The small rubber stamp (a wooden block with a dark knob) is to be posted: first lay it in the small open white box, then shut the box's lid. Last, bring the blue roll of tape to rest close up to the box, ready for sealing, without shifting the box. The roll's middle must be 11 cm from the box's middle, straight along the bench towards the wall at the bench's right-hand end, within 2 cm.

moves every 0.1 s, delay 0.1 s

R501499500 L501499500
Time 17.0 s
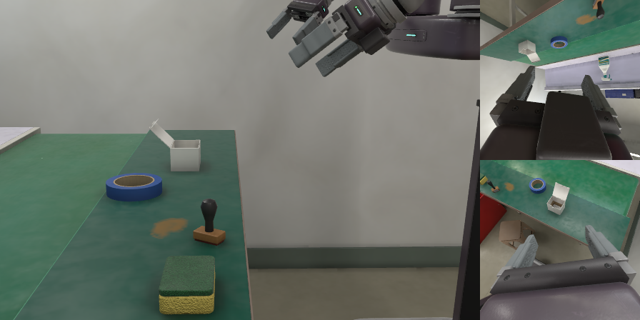C514 R528505589436567462440488579094e582400601 L527512460428562530448479417094e586411461

R501502500 L501502500
R500509500e499509500 L500509500e500509500
R500517501e499518500 L500517500e500518500
R501523500e499523501 L501523501e499523499
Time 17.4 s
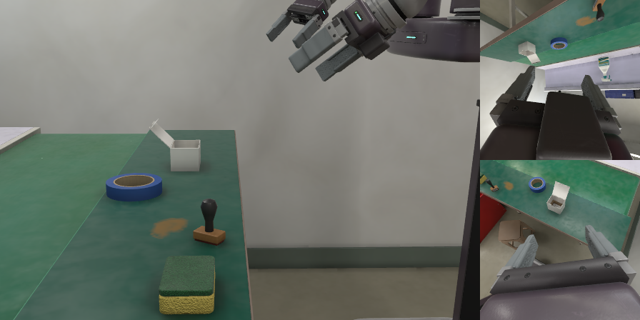C514 R528508589436567462440488579094e582401602 L527515460428562530448479417094e585413461

R501525500e497524502 L501524501e498524498
R501523500e498524501 L501523501e499523499
R501521500e501522500 L500521500e500522501
R501517500e504519498 L500517500e502519502
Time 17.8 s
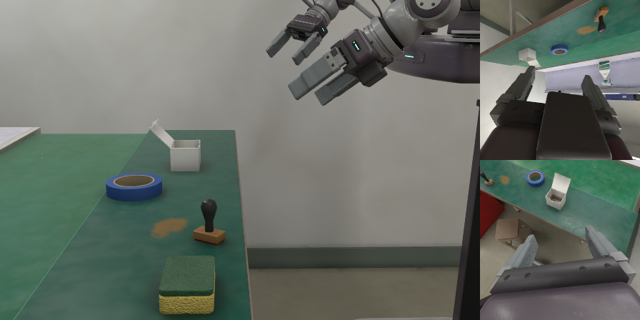C514 R528518589436567462440488579094e581412602 L527526460428562530448479417094e585423460

R501511500e505513497 L501510500e503513503
hold
hold
hold
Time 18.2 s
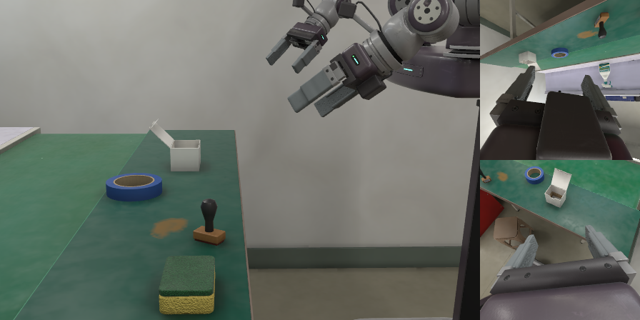C514 R528522589436567462440488579094e583417601 L527530460428562530448479417094e586429461

hold
hold
L501501501
L502507502498503497500
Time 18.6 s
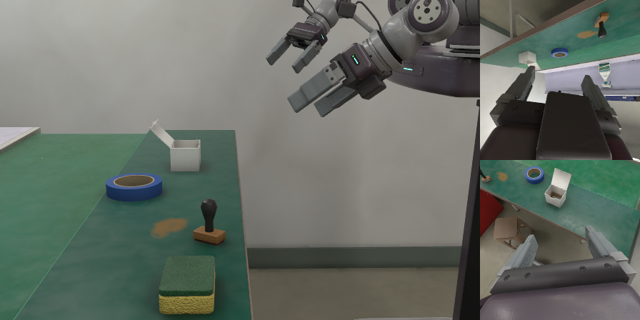C514 R528522589436567462440488579094e582417601 L527530460428562530448479417094e586429461

L504517504493507492500
L506529504488512487500
L509539503483518483500
Re501500500 L511545497477523480500e468510500
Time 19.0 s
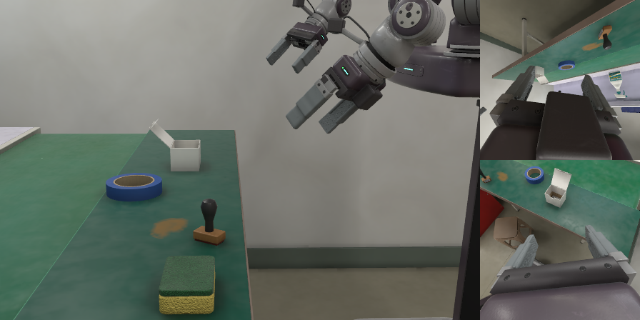C514 R528522589436567462440488579094e582417601 L529540462442575530434478428094e582430461

Re502500500 L509547489470527479500e462512504
L503544479465530480500
L493536471460533483500
L478524468457534488500
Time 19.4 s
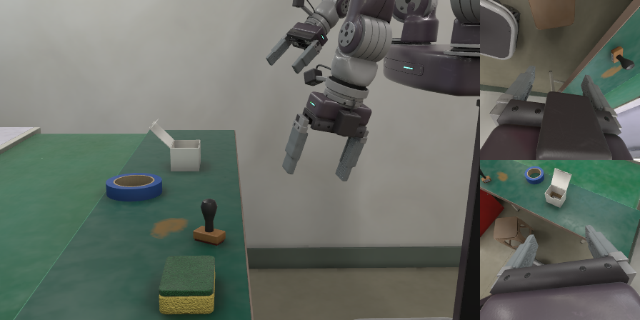C514 R528522589436567462440488579094e583417601 L531560456477597507406479474094e567436463

L463512471457533493500
L452501479459532498500
L445493490462529502500
L446488501467526505500
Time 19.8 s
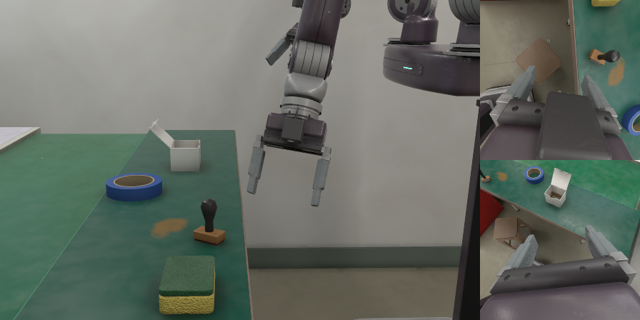C514 R528523589436567462440488579094e583417601 L514565445477588459406490532094e552446474

L452486508474521506500
L465487510481515506500
R501499500 L478491509488510505500
L491495505
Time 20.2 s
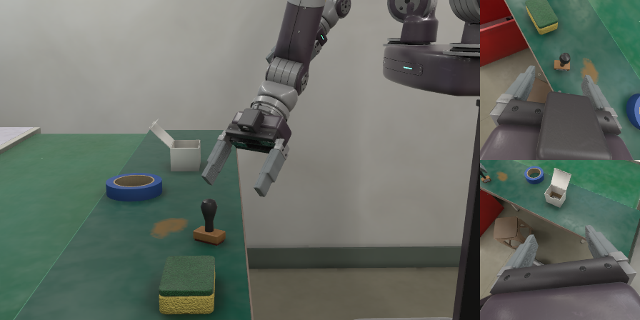C514 R528523589436567462440488579094e583417601 L496560448457568440419500558094e546455485

L499498501499501501500
hold
hold
hold
hold
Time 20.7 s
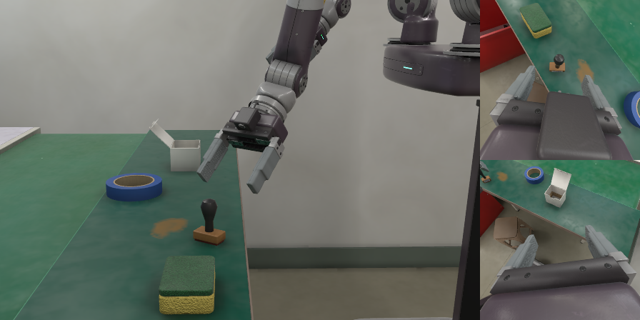C514 R528522589436567462440488579094e583417601 L494559449455566440420500560094e545456486

hold
L502499499
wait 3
L497505493500500500482
L492511486500499500460
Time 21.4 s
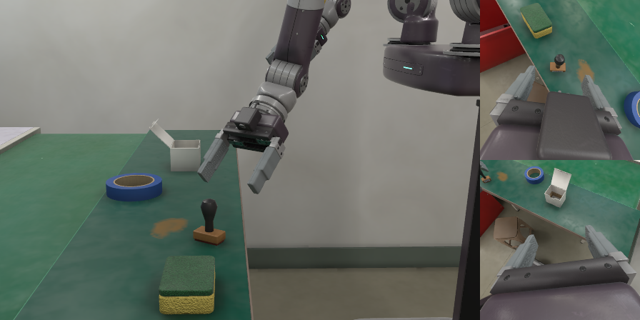C514 R528522589436567462440488579094e583417601 L494559448455566440420500560094e546456486

L489515480500499500465
L488517479500500500488
L490514483
L493509489500500501500
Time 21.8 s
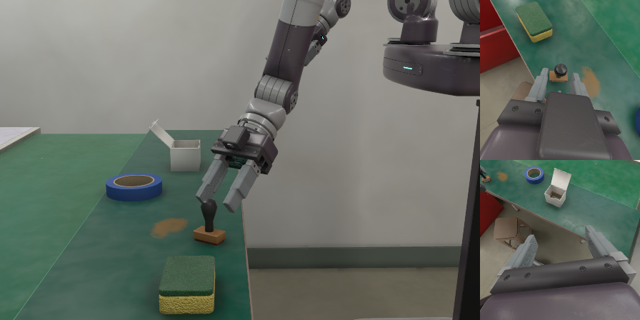C514 R528522589436567462440488579094e583417601 L490567440456566439419501559046e543463481

L496504495
L500501499
hold
L501499500500500500460
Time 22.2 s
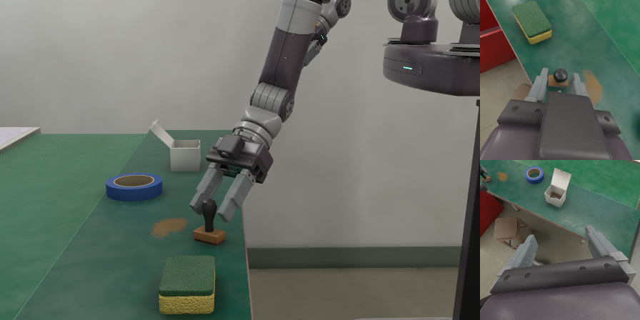C514 R528522589436567462440488579094e583417601 L488568438455566439419500559046e542467479

L501499500500500500460
L501499500500500500460
L501499500500500500490
L501499500500500500490
L501499500500500500490
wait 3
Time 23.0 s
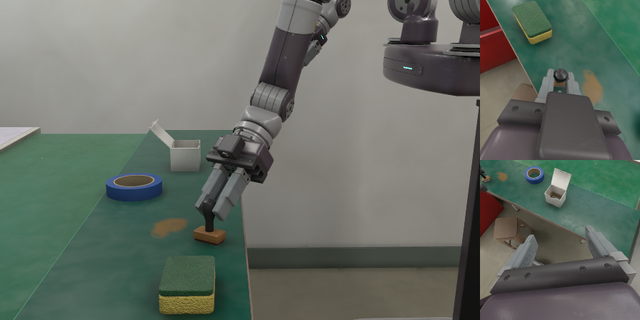C514 R528522589436567462440488579094e583417601 L488568438456566439419500559025e542467479

hold
L500493503504499502500
L499486507508498504500
L498480512511498506500
L497477517514497508500
L495480524516497508500
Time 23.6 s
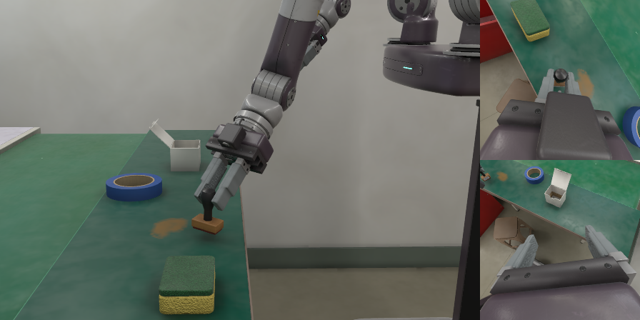C514 R528522589436567462440488579094e583417601 L487563441453569445418490557025e544460479

L494484529517499507500
L493489533517500506500
L492493537518499505500
L491496538518499504500
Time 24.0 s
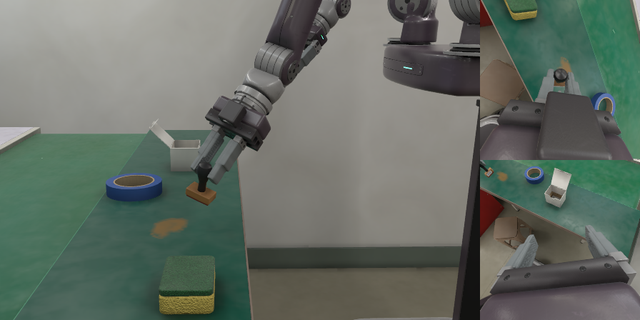C514 R528522589436567462440488579094e583417601 L485557453446575461419468549025e549452481

L491498539519500504500
L492499542519500502500
L492498543519500501500
L492498543519500499500
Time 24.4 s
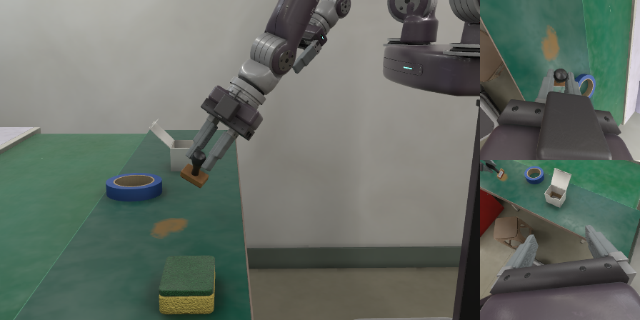C514 R528522589436567462440488579094e583417601 L481556470443580481420452537025e552451485

L492498544519500497500
L492498546518500496500
L491497547517500495500
L491497549517500493500
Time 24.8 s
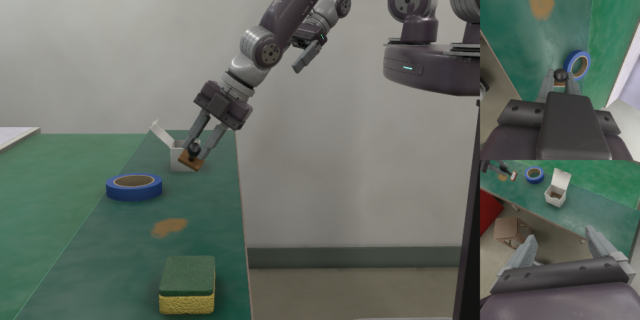C514 R528522589436567462440488579094e583417601 L477555488446584503418447523025e558457489

L492497550517500491500
L492497552516500489500
L492496552514500488500
L492497552512499486500
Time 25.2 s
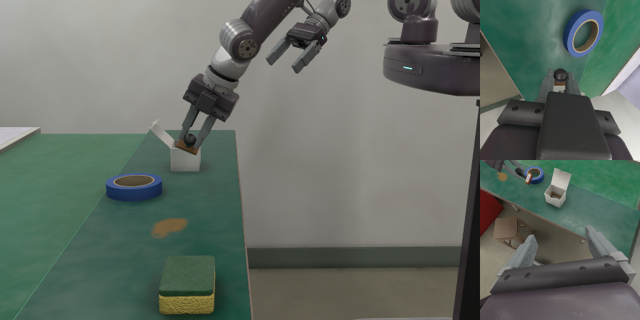C514 R528522589436567462440488579094e583417601 L473555510457588523412454510025e552460494

L492497552510499485500
L493498551507499484500
L493498548505499485500
L495499538503499488500
